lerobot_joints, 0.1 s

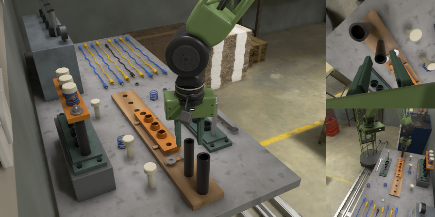R joints -8 40 106 0 33 72, 827 107 124, 0 0 -100, 90 43 0, 40. Torso joints 688. Base. Camera 660 679 600, 32 -79 -53, -94 -35 -4
{"j1.pos": -7.9, "j2.pos": 40.4, "j3.pos": 106.2, "j4.pos": 0.2, "j5.pos": 33.5, "j6.pos": 72.2, "grip.pos": 39, "t1.pos": 687.9, "forward.pos": 0.0, "left.pos": 0.0, "turn_left.pos": 0.0}

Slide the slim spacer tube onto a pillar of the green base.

{"j1.pos": -7.9, "j2.pos": 40.8, "j3.pos": 106.3, "j4.pos": 0.2, "j5.pos": 33.0, "j6.pos": 72.2, "grip.pos": 39, "t1.pos": 687.9, "forward.pos": -0.1, "left.pos": 0.0, "turn_left.pos": 0.0}
